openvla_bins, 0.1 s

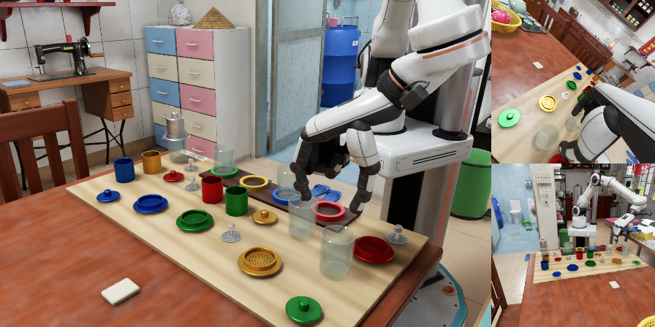R 144 56 658, 1 92 39, -85 -19 48, 43, tips 21 22 177, 21 111 178, 9 62 105, -14 57 94, -30 55 85. Camera 1189, -1 -92 -38

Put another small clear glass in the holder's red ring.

130 133 121 127 127 128 80 128 128 128 128 128 128 128 128 128 128 128 128 128 128 128
